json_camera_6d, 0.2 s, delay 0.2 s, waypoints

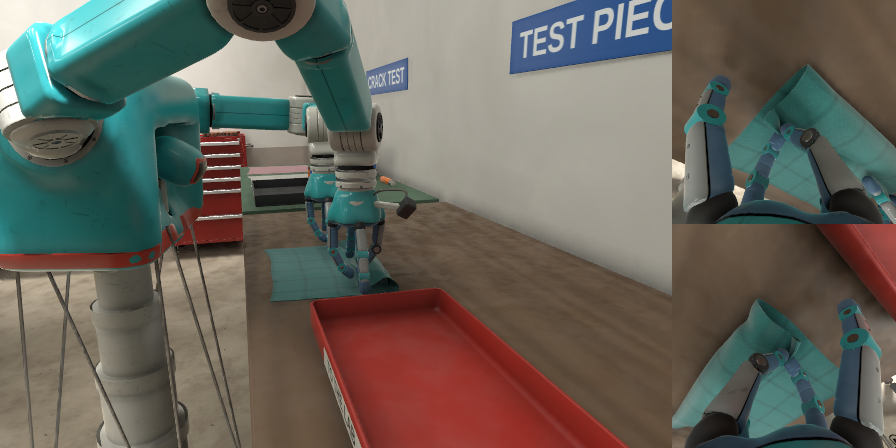R 32 71 718, 2 98 22, -99 4 -9, 0, tips 0 -2 124, 76 0 122, 0 9 123, -84 0 118. L -16 23 927, 2 97 23, 100 -4 8, 0, tips 0 4 124, 75 0 122, 0 -6 123, -76 0 122. Base. Camera 267, -3 -97 -23
{"right": {"position": [0.032, 0.071, 0.718], "rotation": [0.098, 0.218, -0.971, -0.995, 0.041, -0.091], "gripper": 0.000, "thumb": [0.000, -0.002, 0.124], "index": [0.076, 0.000, 0.122], "middle": [0.000, 0.009, 0.123], "ring": [-0.084, 0.000, 0.118]}, "left": {"position": [-0.016, 0.023, 0.927], "rotation": [-0.092, -0.225, 0.970, 0.995, -0.044, 0.084], "gripper": 0.000, "thumb": [0.000, 0.004, 0.124], "index": [0.075, 0.000, 0.122], "middle": [0.000, -0.006, 0.123], "ring": [-0.076, 0.000, 0.122]}, "base": [0.000, 0.000, 0.000]}

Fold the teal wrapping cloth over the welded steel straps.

{"right": {"position": [0.029, 0.076, 0.719], "rotation": [0.099, 0.216, -0.971, -0.995, 0.038, -0.093], "gripper": 0.025, "thumb": [0.000, -0.024, 0.124], "index": [0.092, 0.000, 0.112], "middle": [0.000, 0.023, 0.123], "ring": [-0.096, 0.000, 0.109]}, "left": {"position": [-0.018, 0.027, 0.928], "rotation": [-0.088, -0.224, 0.971, 0.996, -0.045, 0.080], "gripper": 0.022, "thumb": [0.000, 0.022, 0.123], "index": [0.095, 0.000, 0.110], "middle": [0.000, -0.023, 0.123], "ring": [-0.092, 0.000, 0.112]}, "base": [0.001, 0.000, 0.001]}
